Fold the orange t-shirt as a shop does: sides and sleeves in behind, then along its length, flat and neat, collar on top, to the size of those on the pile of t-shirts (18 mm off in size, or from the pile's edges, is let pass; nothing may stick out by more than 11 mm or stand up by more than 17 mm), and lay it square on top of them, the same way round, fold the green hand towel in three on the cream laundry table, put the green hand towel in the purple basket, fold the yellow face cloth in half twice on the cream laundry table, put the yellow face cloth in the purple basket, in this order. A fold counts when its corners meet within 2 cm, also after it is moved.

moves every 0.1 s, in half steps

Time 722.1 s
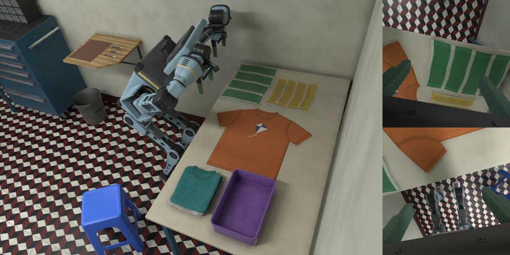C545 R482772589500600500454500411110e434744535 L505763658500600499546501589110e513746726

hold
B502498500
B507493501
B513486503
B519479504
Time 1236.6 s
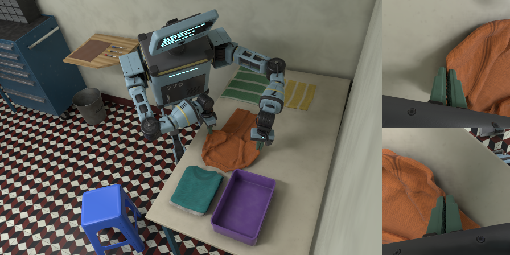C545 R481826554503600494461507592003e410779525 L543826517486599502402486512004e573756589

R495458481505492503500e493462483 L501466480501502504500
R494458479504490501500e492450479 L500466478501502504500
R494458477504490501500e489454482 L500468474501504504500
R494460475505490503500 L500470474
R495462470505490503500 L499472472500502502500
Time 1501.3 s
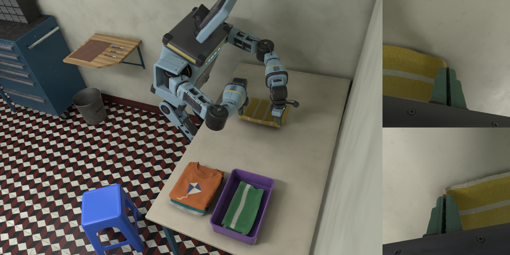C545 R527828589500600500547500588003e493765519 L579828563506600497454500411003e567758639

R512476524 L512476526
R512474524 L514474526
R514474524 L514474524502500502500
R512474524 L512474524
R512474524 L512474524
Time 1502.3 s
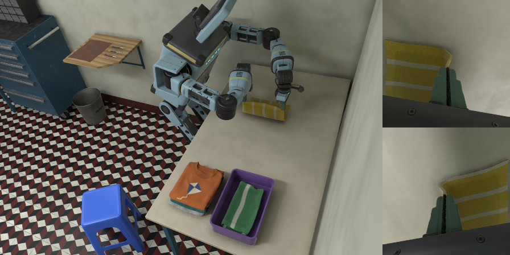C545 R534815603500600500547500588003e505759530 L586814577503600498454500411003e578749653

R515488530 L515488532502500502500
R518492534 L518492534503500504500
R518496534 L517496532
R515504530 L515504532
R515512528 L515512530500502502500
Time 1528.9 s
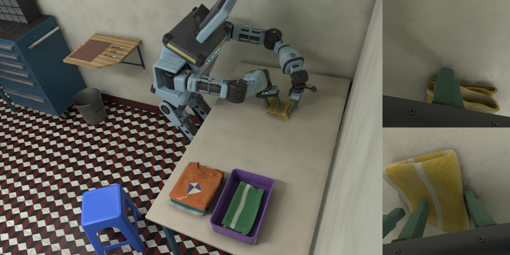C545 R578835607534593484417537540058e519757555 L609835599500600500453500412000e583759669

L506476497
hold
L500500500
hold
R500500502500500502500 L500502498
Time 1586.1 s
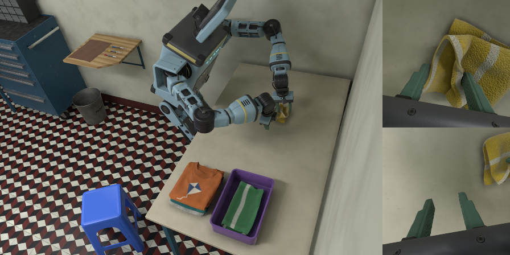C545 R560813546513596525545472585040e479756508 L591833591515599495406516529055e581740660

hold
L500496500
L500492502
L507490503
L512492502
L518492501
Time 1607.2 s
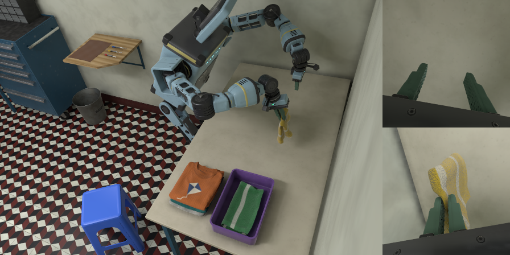C545 R572785527534593488412536532008e480736509 L614808616507599514454515413060e583726675

hold
B500497499
B500493499
B501489498
B501486498
B501483497
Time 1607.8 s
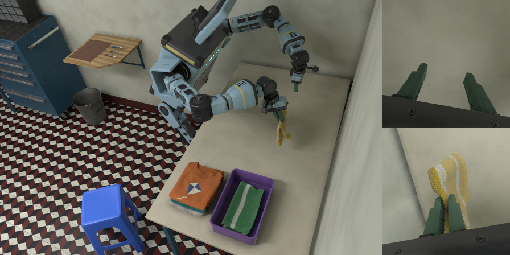C545 R570785522533593487412536532008e477736505 L612808612507599513454515413060e581726671

B501480497
B502477496
B502474496
B501471495
B501469495
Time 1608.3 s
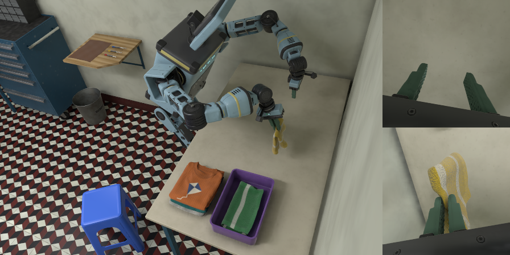C545 R562785509533593487413536533008e469736493 L605808598508599513452515414060e576726657

B502467495
B502466494
B502465494
B502463494
B502462494
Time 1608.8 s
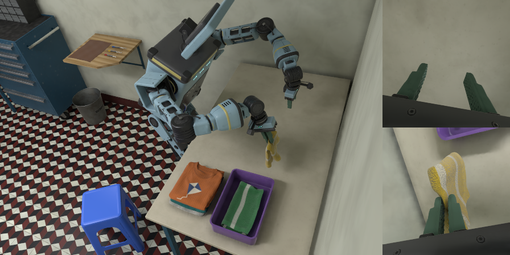C545 R550785490533593486413536535008e457736476 L596808577508599513450515415060e567726638

B502462494
B502461494
B502461493
B502462493
B503462494
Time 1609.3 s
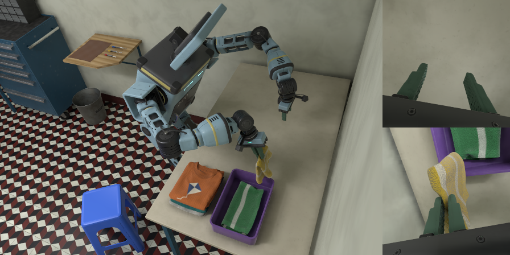C545 R537785468533593485414536537008e443736457 L584808555508599513448515416060e557726616

B503463494
B502465494
B501467494
B501468495
B502470495
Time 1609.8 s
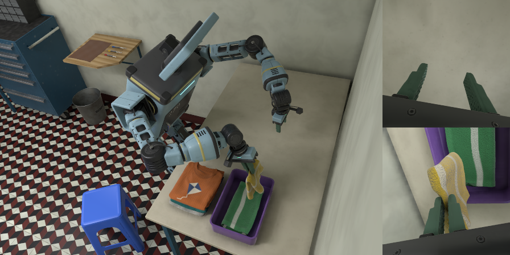C545 R524785450532593485415536539008e431736440 L573808535509599513446515417060e548726597

B502473496
B502476496
B501478496
R500498502500502500500 B501481497
B501485498
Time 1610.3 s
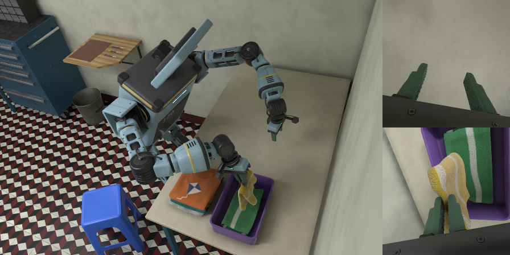C545 R516785437532593484416536540008e422736429 L566808522509599513445516418060e542726584

B501488498
B500491498
B500494499
hold
hold
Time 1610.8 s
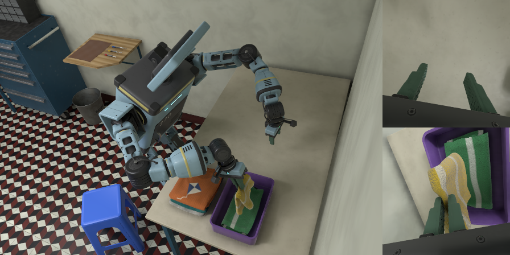C545 R512785433532593484416536541008e419736426 L563808517509599513445516418060e539726580

hold
hold
hold
hold
hold
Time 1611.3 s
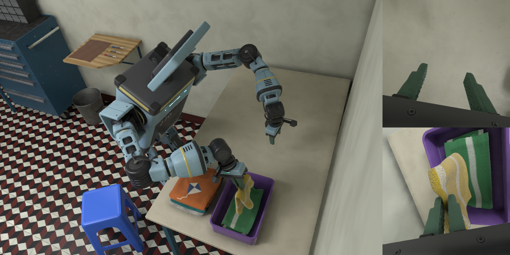C545 R513785433532593484416536541008e419736426 L564808518509599513445515418060e539726580

hold
hold
hold
hold
hold
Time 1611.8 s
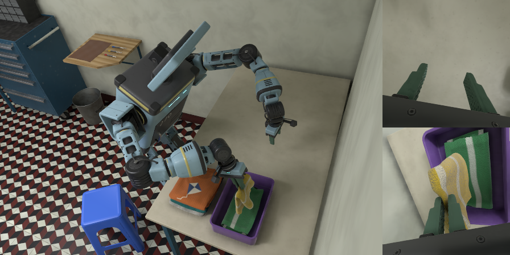C545 R513785433532593484416536541008e419736426 L564808518509599513445515418060e539726580

hold
hold
hold
hold
hold
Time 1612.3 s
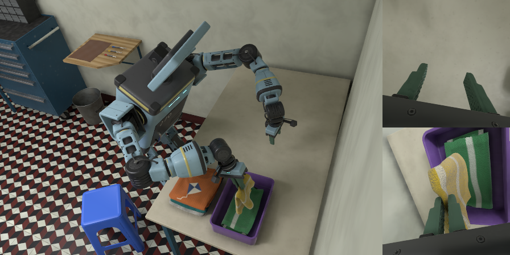C545 R513785433532593484416536541008e419736426 L564808518509599513445515418060e539726580

hold
hold
hold
hold
hold
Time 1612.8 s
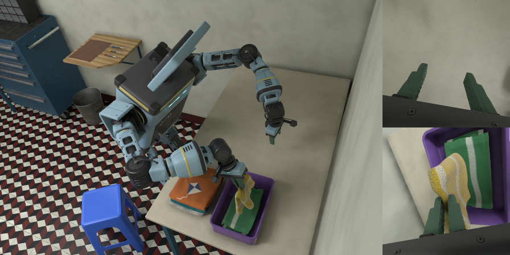C545 R513785433532593484416536541008e419736426 L564808518509599513445515418060e539726580

hold
hold
hold
hold
hold
hold
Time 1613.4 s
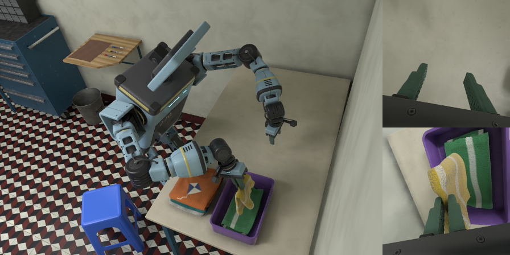C545 R513785433532593484416536541008e419736426 L564808518509599513445515418060e539726580

hold
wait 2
R500500502500496500500
R503500504500490500500
R505500507500482500500
R506500509500476498500
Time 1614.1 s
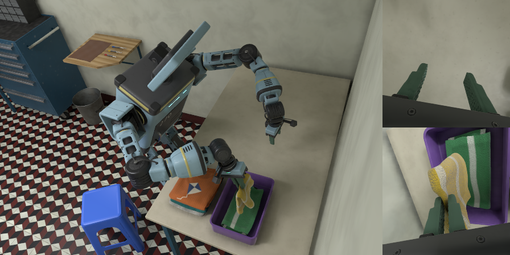C545 R513785434533593486413536535008e419736426 L564808518509599513445515418060e539726580

R506500511500472498500
R506502513500470500500
R506502513500468500500
R506504513500466498500
R506502511500468498500
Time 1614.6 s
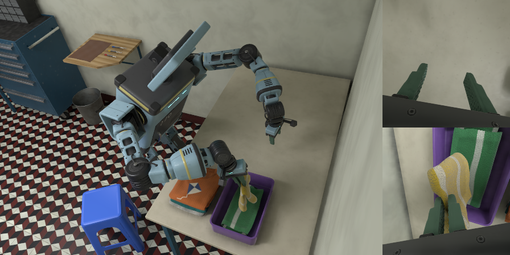C545 R515785437537593496408537509008e418738425 L564808518509599513445515418060e539726580

R506502511500468500500
R506504513500468500500
R506504513500468498500
R506502513502468498500
R506504511502468498500
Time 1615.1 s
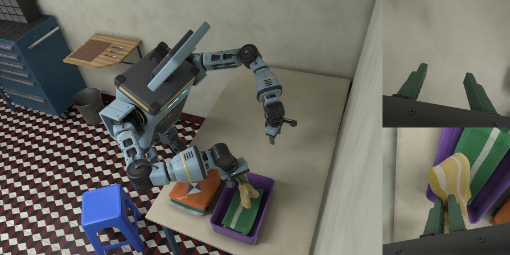C545 R517786441537592508409538482008e419741425 L564808518509599513445515418060e539726580

R506508511500468498500
R506506513500468498500
R506506511500468498500
R504510512500468500500
R504510512500470500500
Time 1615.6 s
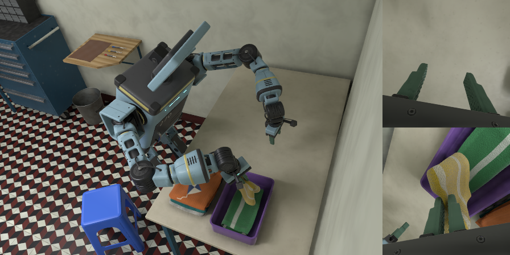C545 R518788444534592519419539457008e422744426 L564808518509599513445515418060e539726580

R506510511502468498500e515504506
R506512509502468498500
R504514510500468498500
R504518512502468498500
R506522509503468495500
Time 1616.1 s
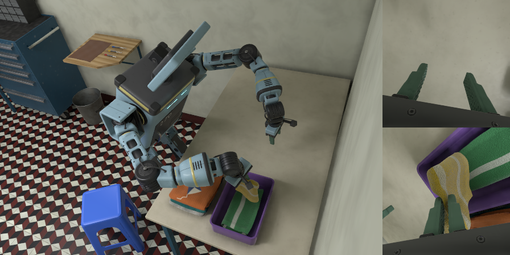C545 R519792447529591529435541436008e426747428 L564808518509599513445515418060e539726580

R505530507503468495500
R505534507502470498500
R505534505502472498500
R505532505502474498500
R505528503502480498500
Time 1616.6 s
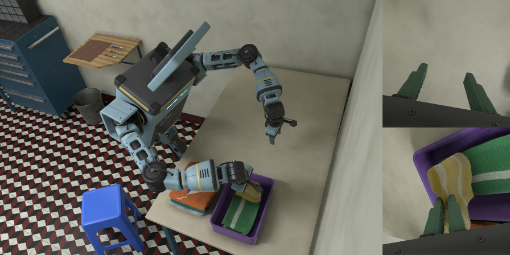C545 R521801449522590539456544422008e431753431 L564808518509599513445515418060e539726580

R502520502502486498500
R500510500
hold
R500500502500498500500
hold
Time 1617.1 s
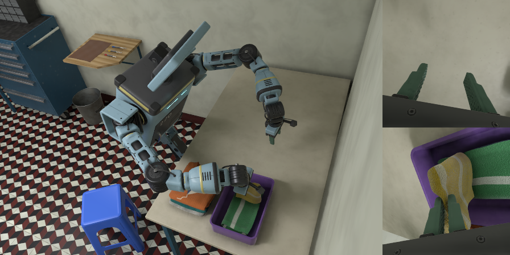C545 R521804449520589541461545420008e432755432 L564808518509599513445515418060e539726580

R500500500
hold
hold
hold
R500498498
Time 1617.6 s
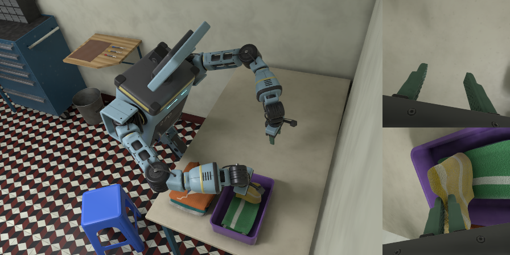C545 R521804449520589541461545420008e433755432 L564808518509599513445515418060e539726580

hold
hold
hold
hold
hold
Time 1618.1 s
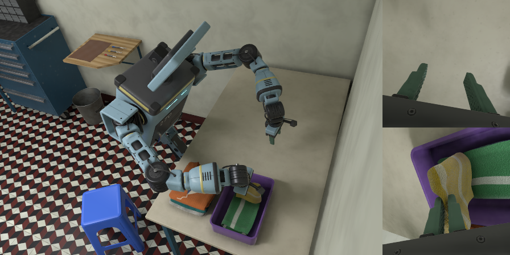C545 R521803449520589541461545420008e433754432 L564808518509599513445515418060e539726580

hold
hold
hold
hold
hold
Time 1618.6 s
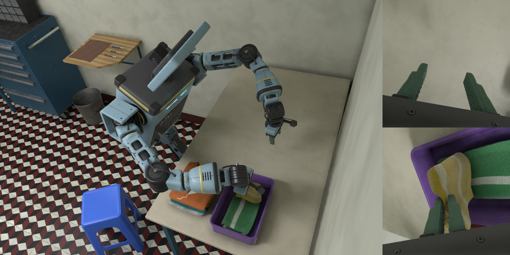C545 R521803449520589541461545420008e433754432 L564808518509599513445515418060e539726580

hold
hold
hold
hold
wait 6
R497504496
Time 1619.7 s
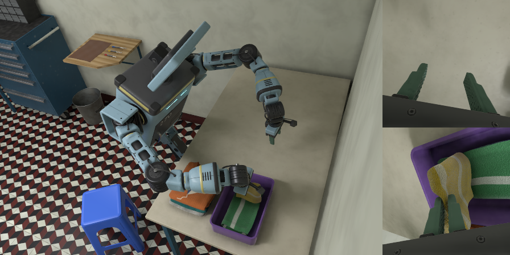C545 R521803449520589541461545420008e433754432 L564808518509599513445515418060e539726580

R497508492
R494512489
R494512487502500498500
R491514483502502498500
R491516481
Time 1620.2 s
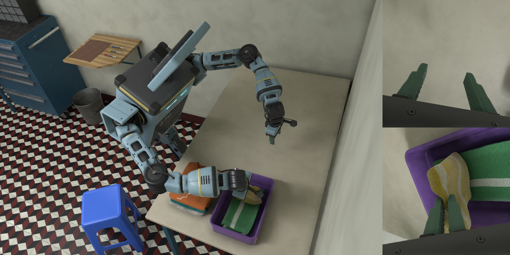C545 R519807445521589542461546421008e431756431 L564808518509599513445515418060e539726580

R491516481
R491514479502500500500
R488512478
R488510478502502498500
R488510478
